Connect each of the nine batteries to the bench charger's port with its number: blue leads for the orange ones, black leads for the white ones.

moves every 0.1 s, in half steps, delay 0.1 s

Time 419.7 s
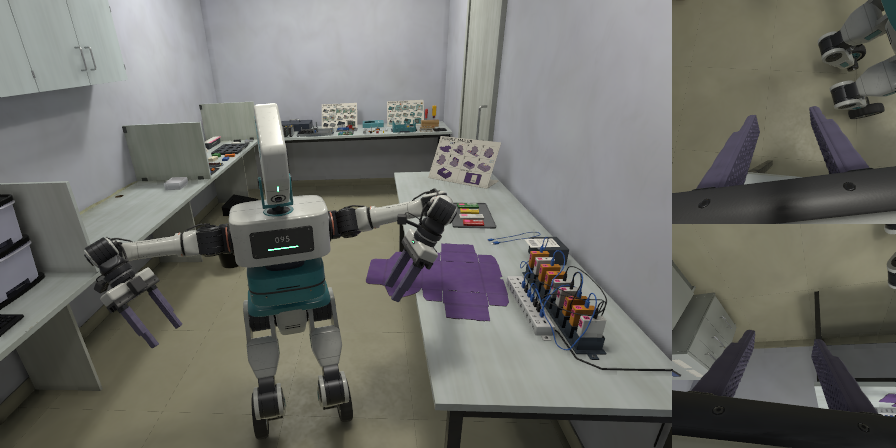C524 R375668457552582476543500590070e308643526 L524663484451587496491500600062e574627558

B456503418
B457503420
B458503422
B460503425
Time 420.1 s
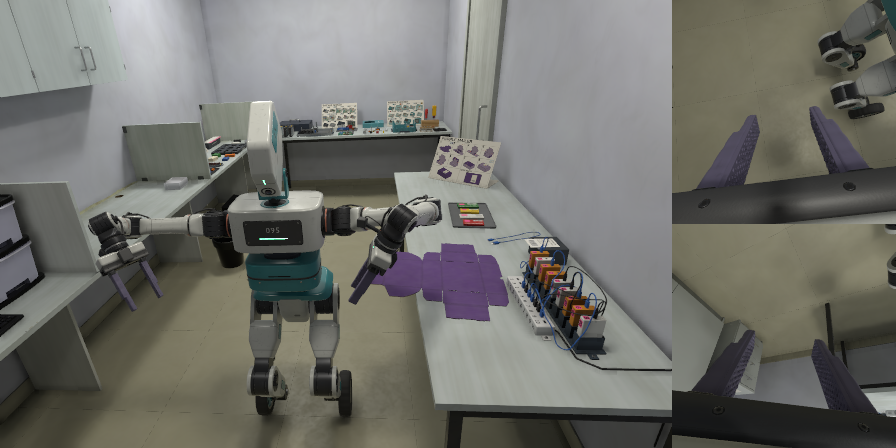C524 R347668495544582463564500577070e299643580 L498663484451587508516500599062e564627544

B461503428
B463503431
B465502434
B467502438
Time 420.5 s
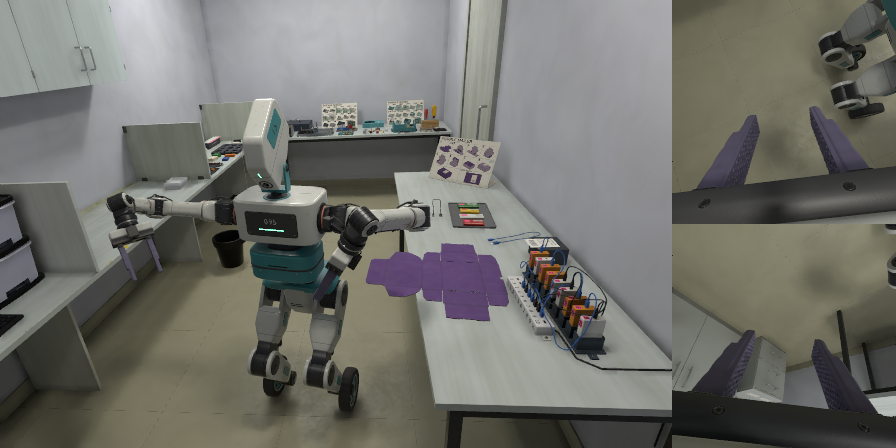C524 R329668539534582454581500559070e305643639 L473663491454587520539500592062e551627532

B469501443
R502500499 B472501448
L502500499 B475501452
R501500497 B477501457
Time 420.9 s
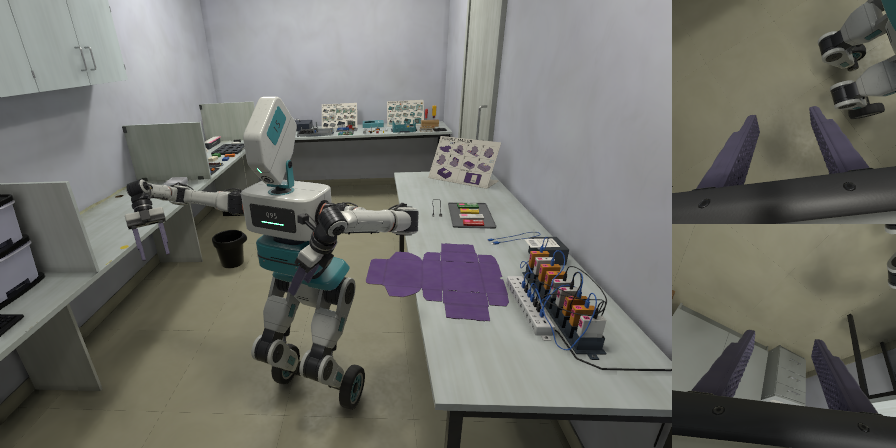C524 R324668567527582449588500547070e313643665 L459663499458587526552500585062e543627528

B480501463
B483501469
L502502499 B486500474
B489500480
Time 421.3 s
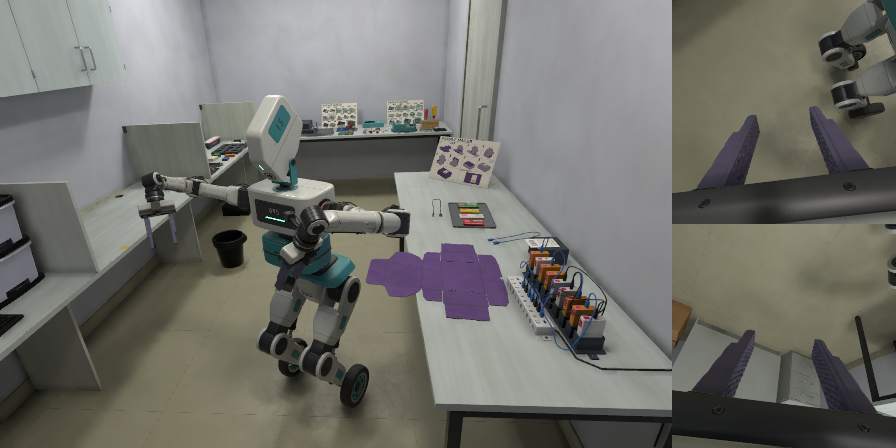C524 R323668589521582446593500536070e325643692 L450663505461587531562500579062e535628525

B493500486
R501500497 L502500499 B496500492
B498500498
B495500502
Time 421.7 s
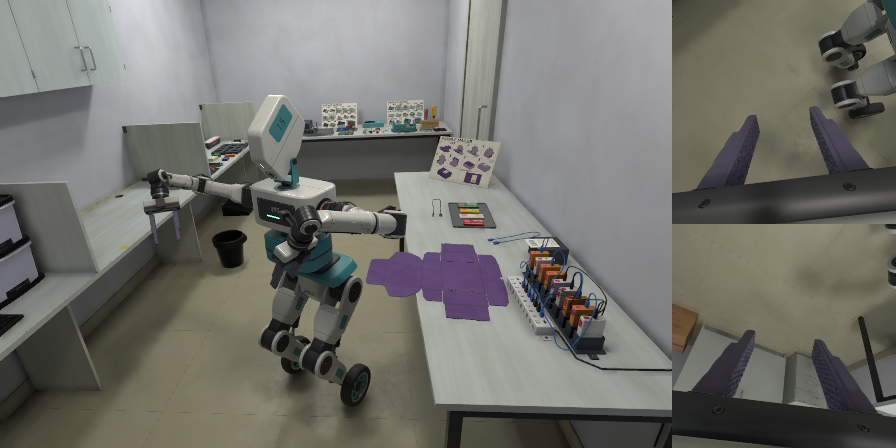C524 R323668594519582446594500533070e328643697 L448663507462587532564500577062e533628524

B488500504
B479500506
B472500509
B466499511
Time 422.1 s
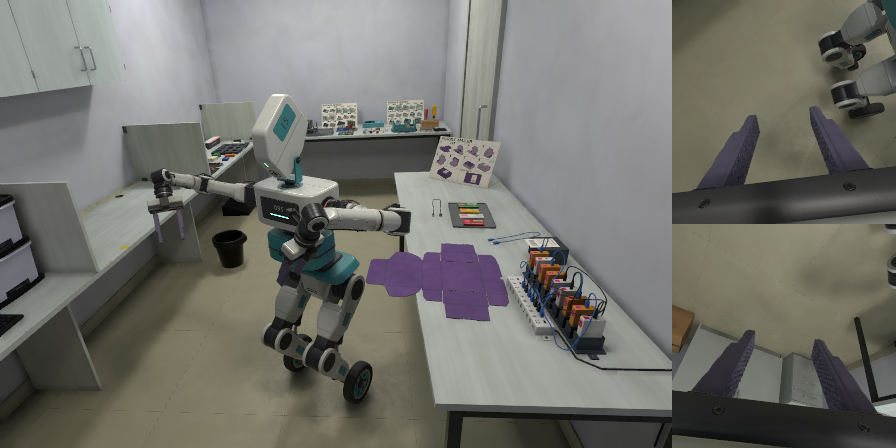C524 R329668598520582446594500535070e332643701 L455663514461587531562500578062e540628533

R500500500 B459499513
B453499515
B448499517
B444499519
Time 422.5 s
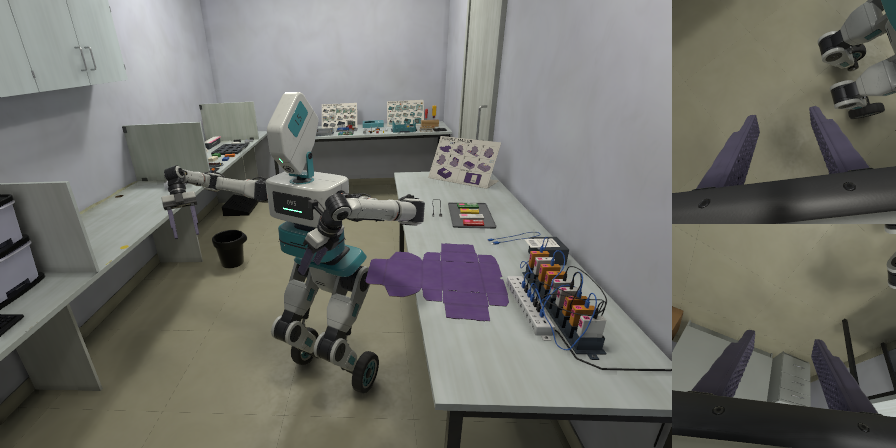C524 R340668607522582447592500539070e337643709 L469663528460587530559500580062e552628547

B440499521
R502500499 B436499521
B433499522
B431499523
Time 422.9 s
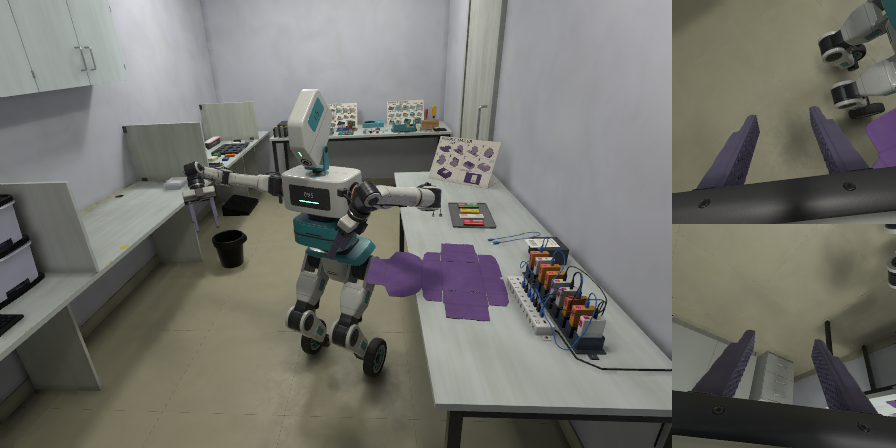C524 R357668623526582449590500545070e348643723 L491663552458587527554500584062e572628575

B430498523
B430498523
B430498524
B431499523
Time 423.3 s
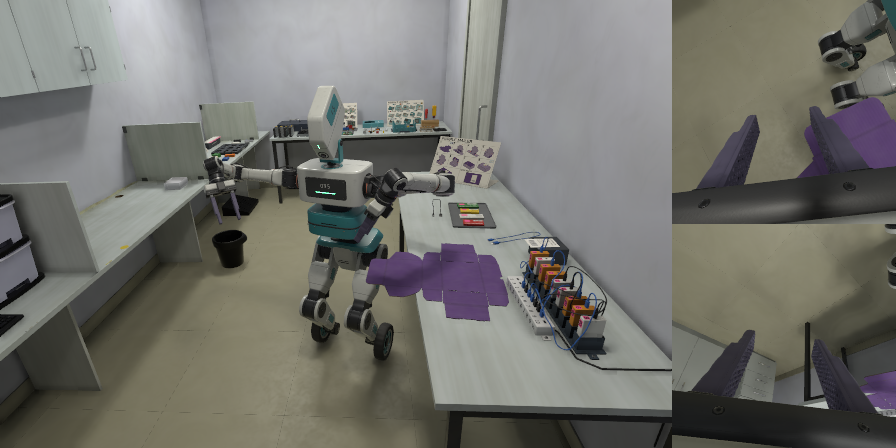C524 R375668642529582451586500551070e359643741 L514663581456587524548500588062e593628610

B433499522
B435499521
B438499521
B442499519
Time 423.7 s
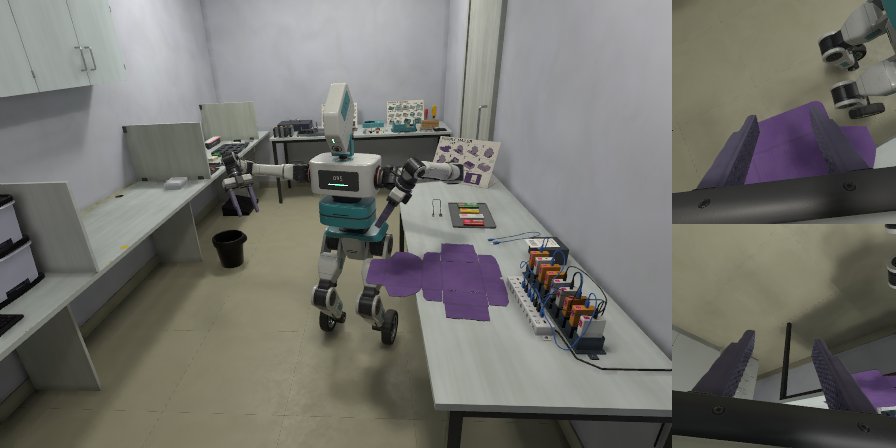C524 R392668661533582453582500557070e368643759 L534663610455587521542500591062e611628644

B448499518
R498500501 B453499516
B458499514
B464500511
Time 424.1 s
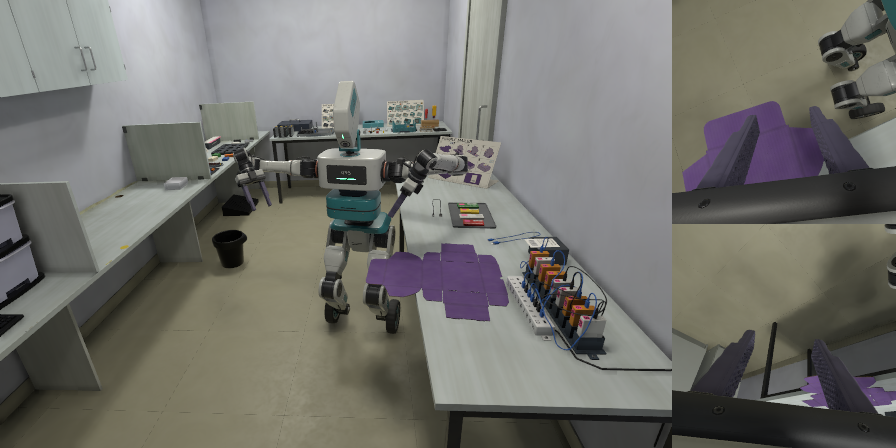C524 R403668677535582455579500561070e375643774 L548663633454587518537500593062e623628673

B471500509
B479500507
B486500505
B493500503
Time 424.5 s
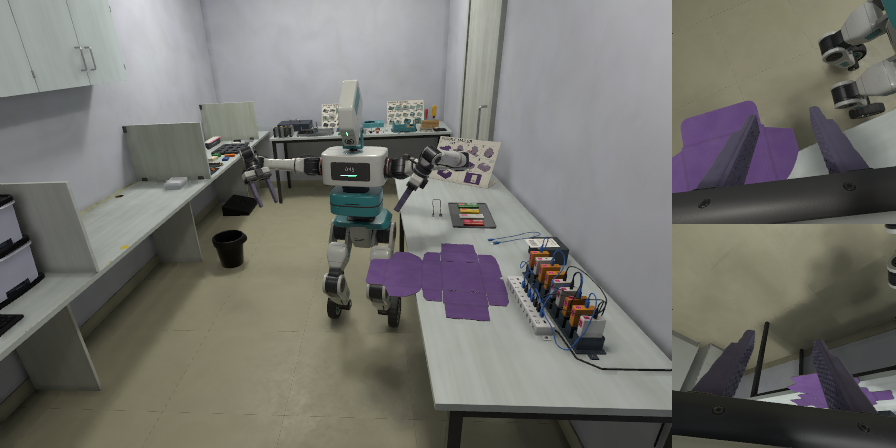C524 R409668685536582455578500563070e379643784 L555663646453587517534500594062e630628690

B501500505
B512500513
B524500526
R501502495 L501502497 B536501538
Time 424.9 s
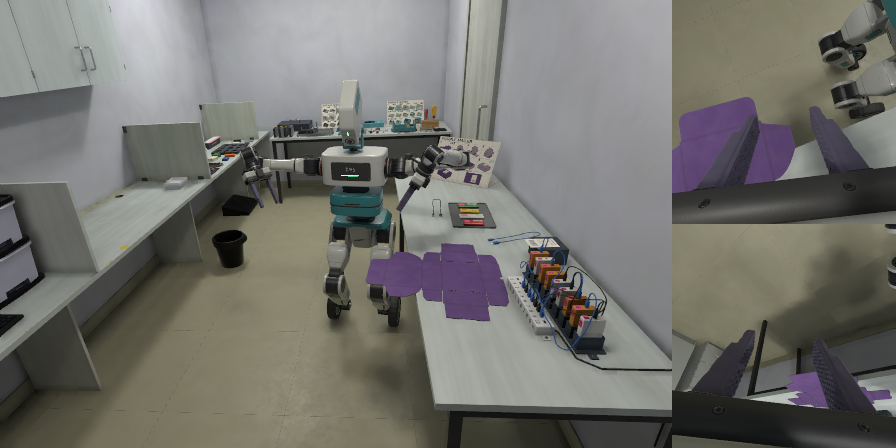C524 R410667680538582456576500565070e378643780 L558663644453587516532500595062e631628691

B546502549
L502502499 B553503558
L502502499 B559504564
R502500499 B562504568
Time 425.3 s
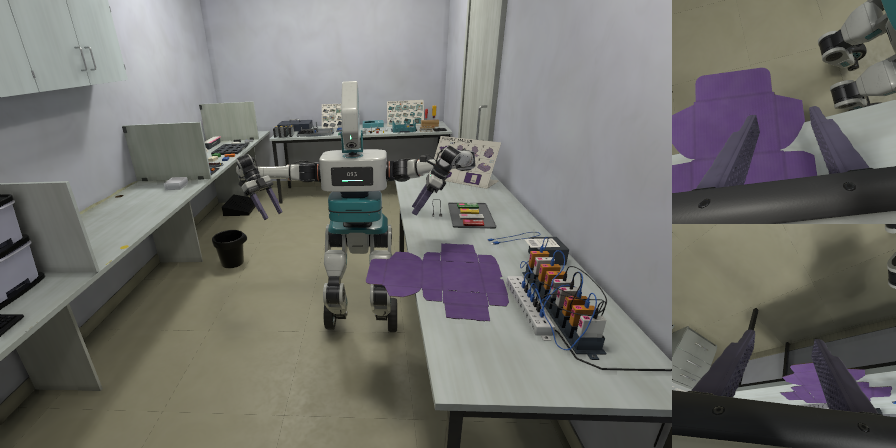C524 R421668643544582463565500576070e373643741 L572663631451587508516500599062e637628690

B563504569
B562504568
B559504564
B553503558
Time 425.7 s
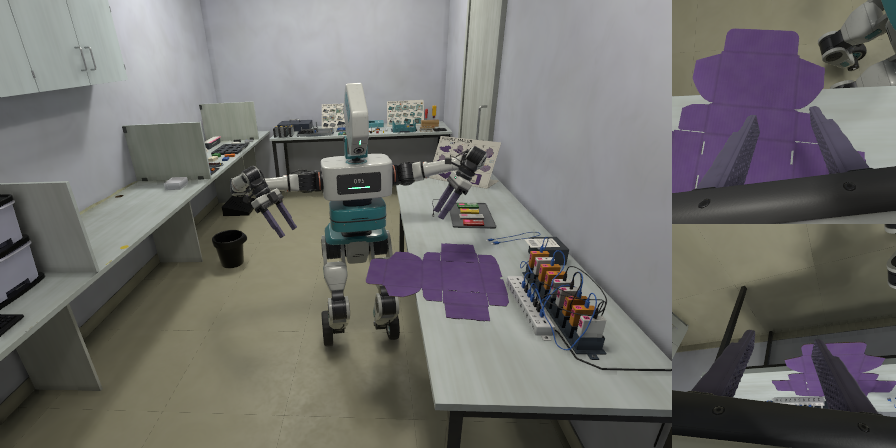C524 R444668598551582473547500588070e377643684 L595663618450587498495500600062e645628689

B545502549
B536501539
B525501527
R497498502 B513500515
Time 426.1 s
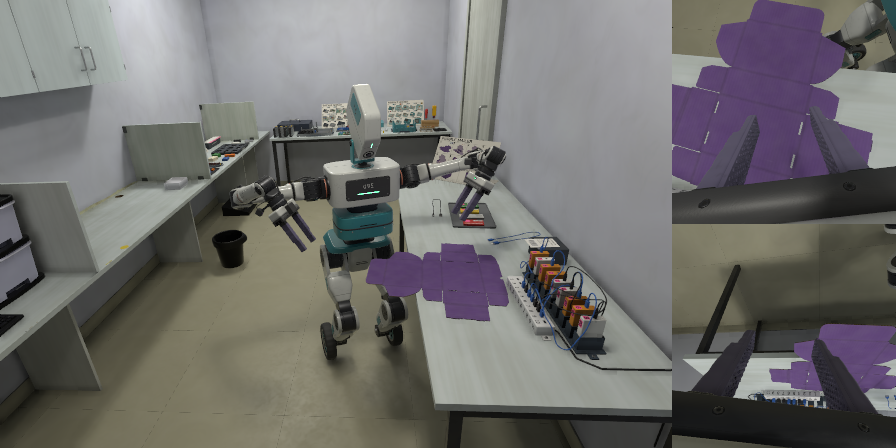C524 R466668570554582481533499594070e389643638 L612663612451587491481500598062e652628690

L498498501
hold
R498500501
hold
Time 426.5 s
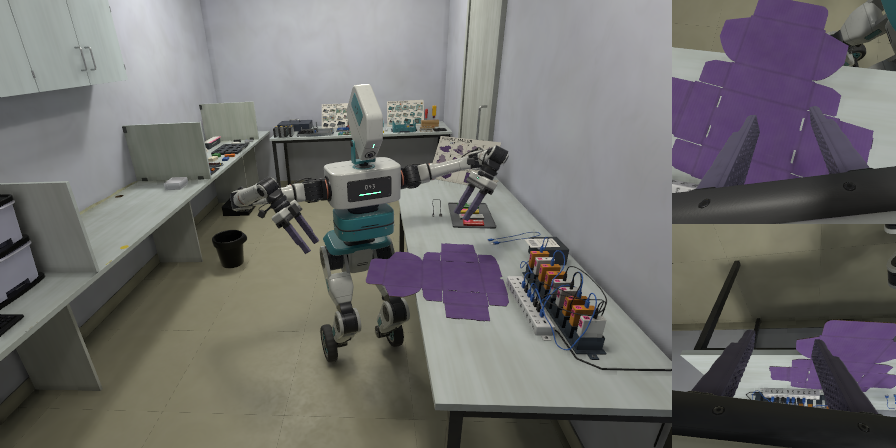C524 R467668569554582481533500594070e390643637 L612663612451587490480500598062e652628690

hold
hold
L511506507
L523516517
L543530531500498500500
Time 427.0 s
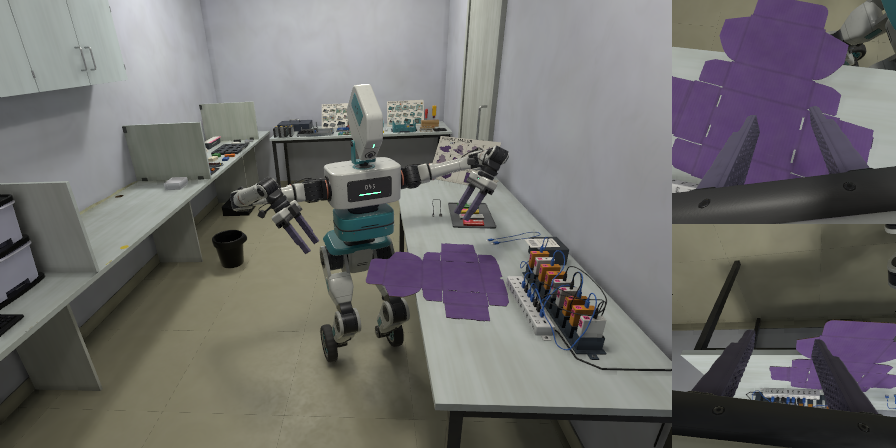C524 R467668569554582481533500594070e390643637 L613663613451587490480500598062e653628691

L562542543
L579552554500496500500
L590560561500496500500
L592562565500496500500
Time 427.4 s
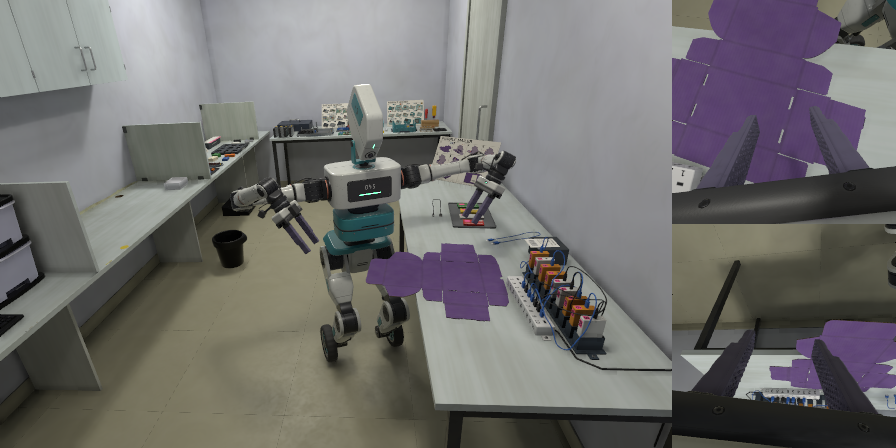C524 R467668569554582481533500594070e390643637 L626672622451587489478500598062e654636701

L592562565
L592562565502496499500
L592564565
L592564565502498499500
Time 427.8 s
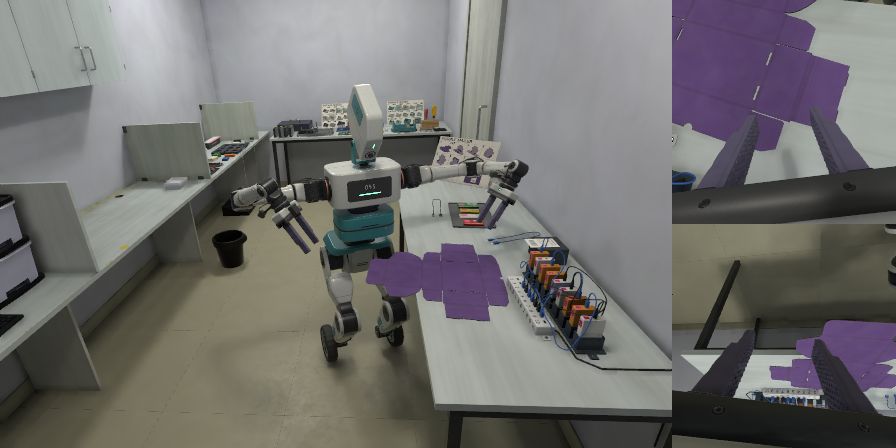C524 R467668569554582481533500594070e390643637 L646686636451586487475500597062e654645713

L591560563501498497500
L583554556501498497500
L571548547
L551534533
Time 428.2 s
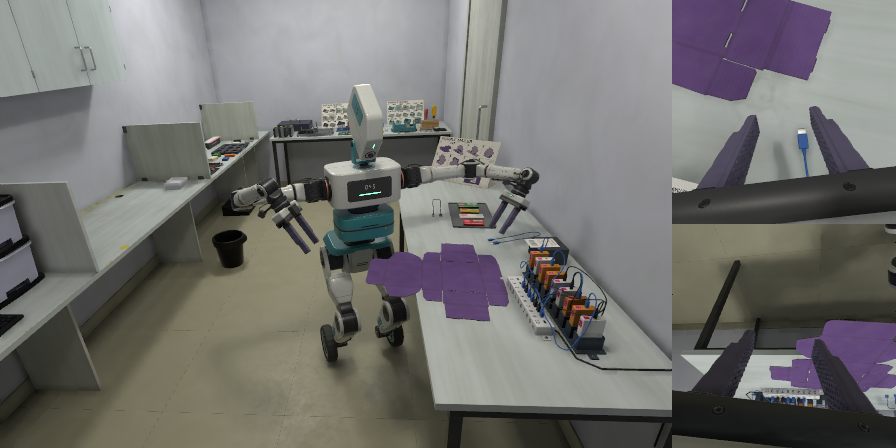C524 R467668569554582481533500594070e390643637 L666699650451586486473500596062e653648718

L531520522
L515510510
hold
hold
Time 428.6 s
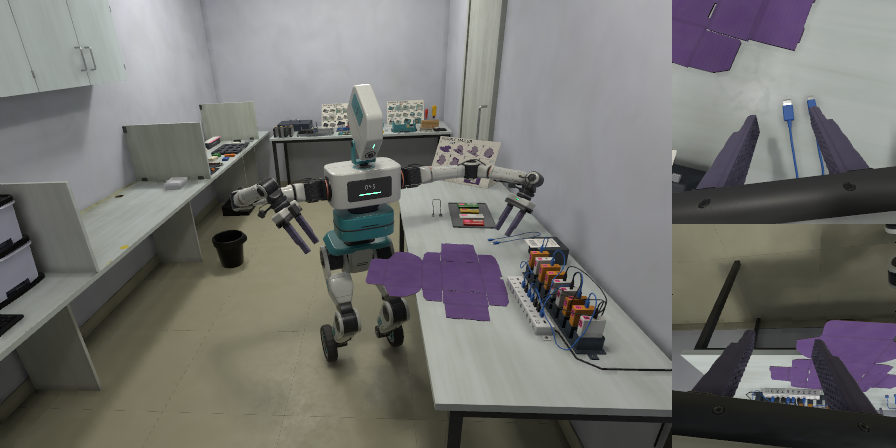C524 R467668569554582481533500594070e390643637 L674704655452586487473500596062e653648717

L499500498500498500500
hold
L500500500500500500466
L496508500
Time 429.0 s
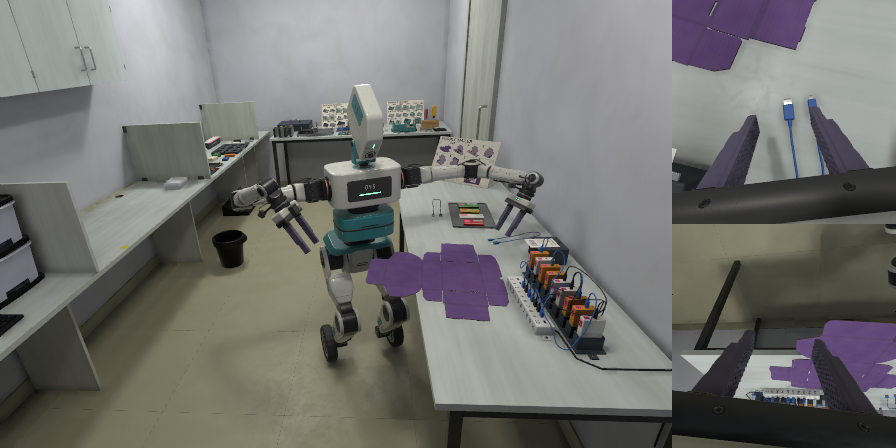C524 R467668569554582481533500594070e390643637 L674704655452587486473500596062e653648717

L490518499500502500500
L484530500
L481536499500502500500
L484538500500502500500
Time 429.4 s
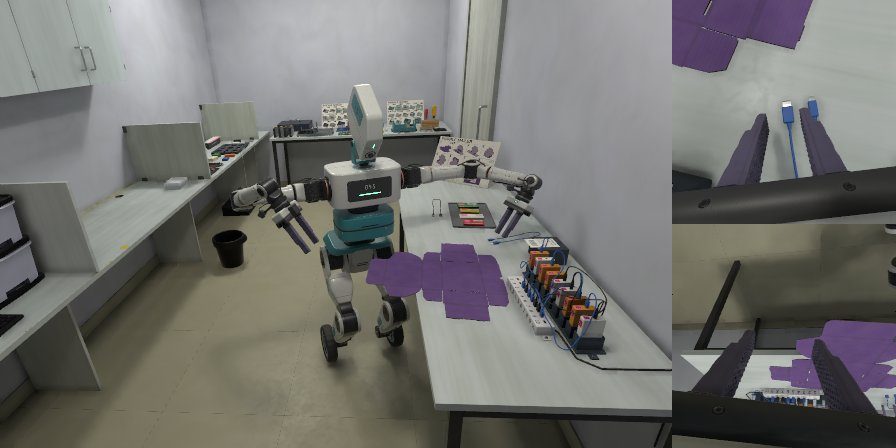C524 R467668569554582481533500594070e390643637 L671709655452587487474500597028e652648719

L488536500500502500500
L496528500
L500518500
L500510500
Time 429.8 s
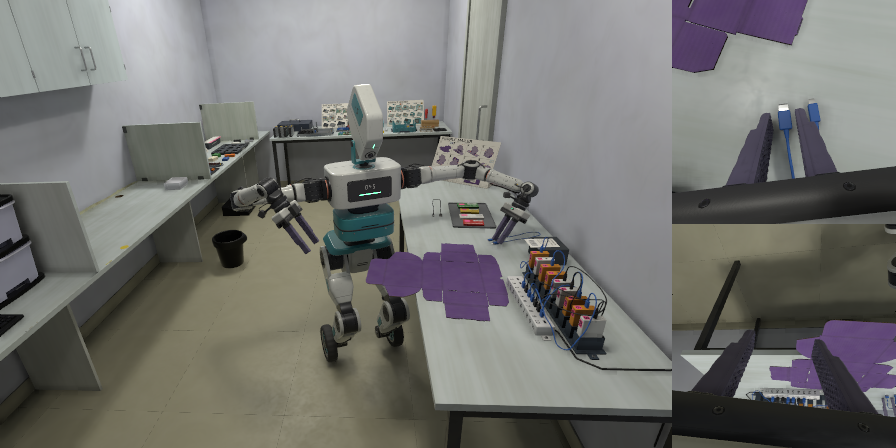C524 R467668569554582481533500594070e390643637 L669716655451587488475500597028e652649719

hold
hold
L500502500500500500472
hold
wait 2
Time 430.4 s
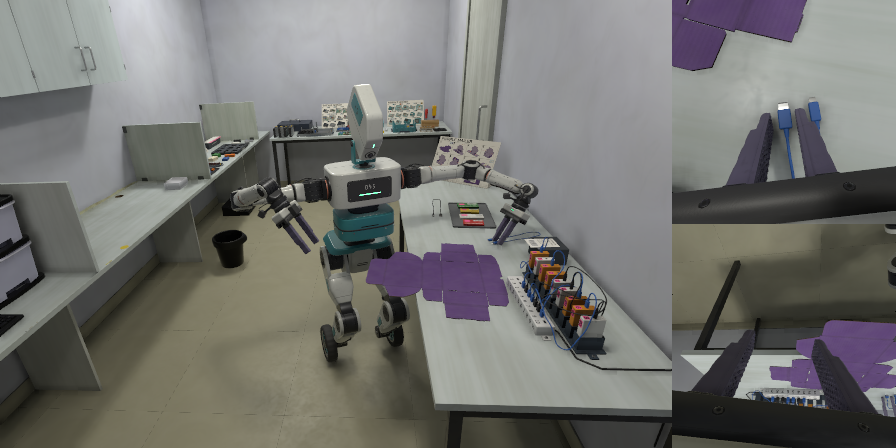C524 R467668569554582481533500594070e390643637 L669717655452587488475500597028e652649719

hold
hold
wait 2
L500496500
L500486500
